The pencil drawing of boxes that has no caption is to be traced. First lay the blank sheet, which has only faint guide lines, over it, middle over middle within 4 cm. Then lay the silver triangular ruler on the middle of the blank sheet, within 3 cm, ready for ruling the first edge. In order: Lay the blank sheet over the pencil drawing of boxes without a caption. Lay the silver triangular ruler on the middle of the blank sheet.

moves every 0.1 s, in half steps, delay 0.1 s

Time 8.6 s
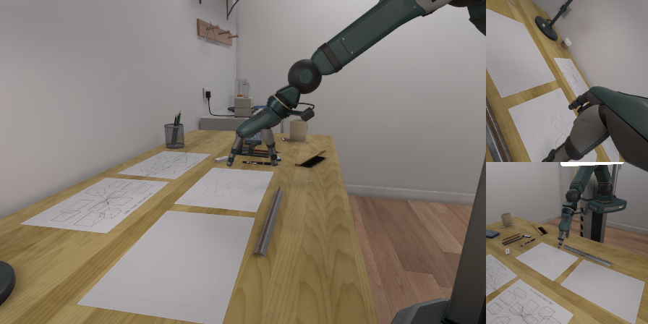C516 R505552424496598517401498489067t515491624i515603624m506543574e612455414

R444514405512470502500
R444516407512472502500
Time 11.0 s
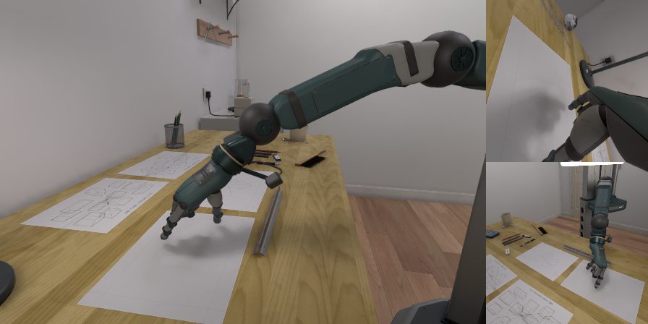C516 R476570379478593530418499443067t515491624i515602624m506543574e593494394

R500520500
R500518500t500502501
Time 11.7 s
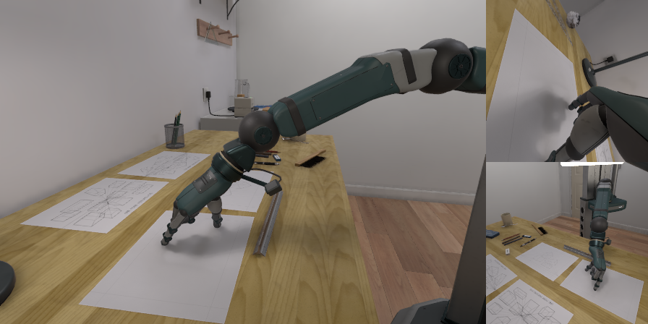C516 R476573379478593531418499443068t513490623i515602624m506543574e592496394

Rt503508502i501495502
R501512496t502507502i500493502m500500499
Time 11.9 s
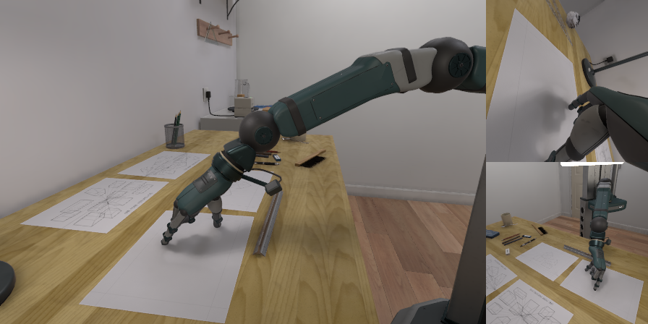C516 R476573379478593531418499443068t514490623i515602624m506543574e592496394

Rt501509502i500491502m500500497
R501512494
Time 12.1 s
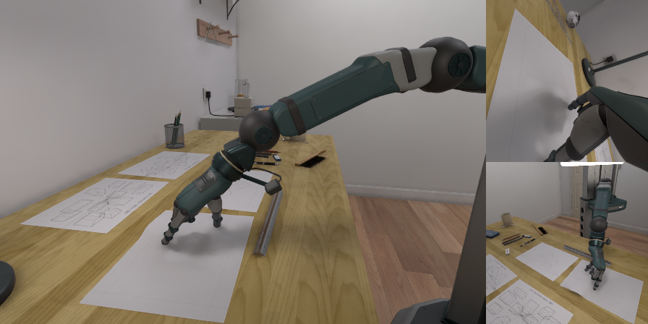C516 R476573380478593531418499443066t514491624i515601625m506544574e592495395

Rm500500497
R501512496i501495501m500500497
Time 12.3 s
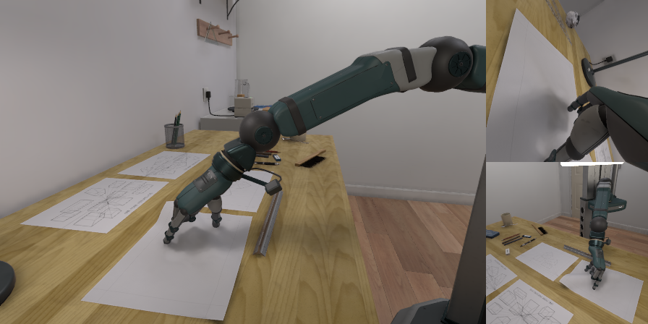C516 R476573379477593531418499443063t512493624i514597626m506544572e593495395

Rm500500497
Rm500500497
R500512498498502498500m500500497
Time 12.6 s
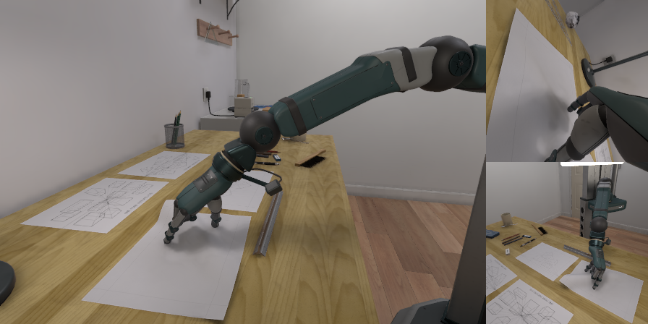C516 R476573379477592531418498443061t512494624i514597626m506544569e593495394

R500512502495506495500
R499512506491512494500
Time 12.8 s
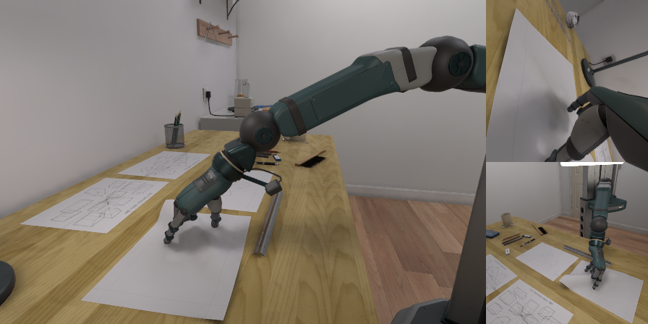C516 R476573379478593530417498444061t512494624i514596626m506544567e592495394

R498512510489516494500
R498512512488516491500t504504501
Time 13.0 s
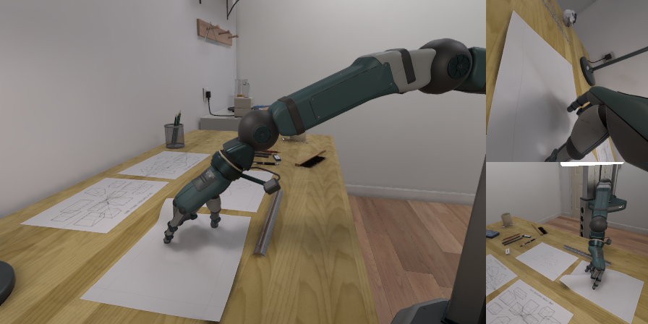C516 R476573379480594528415498447059t511496624i515596626m506544566e592496395

R500512512488516491500
R500512512489516494500
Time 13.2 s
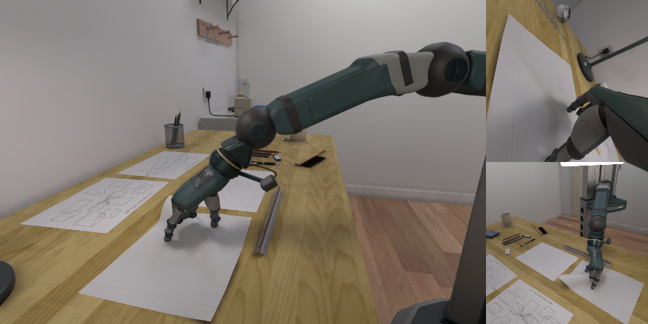C516 R476572381484595525412498452057t511497625i515595626m506544566e592498395

R501514516491514494500
R504514519495510497500t504500500i500499500m500500502
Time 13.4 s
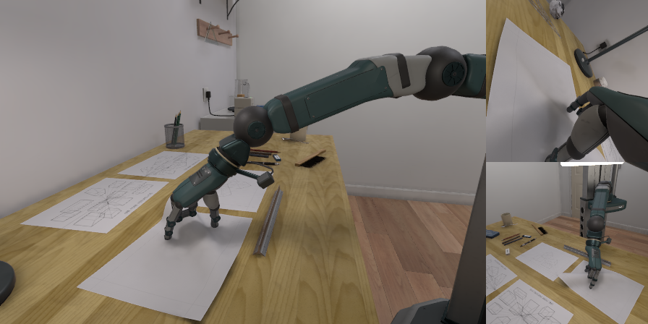C516 R476572382488597522410499457056t511498625i515595626m506544566e592500396

R506514522t503495500i500505500m500500505
R506516520t502492499i500508499m500500506
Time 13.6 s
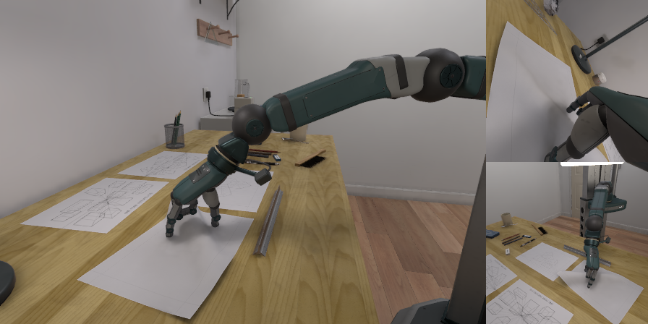C516 R476572383490597521408499461054t513500625i515594626m506544567e591500397

R505516515502500502500t502491498i500509498m500500506
R503514513t503492498i500507498
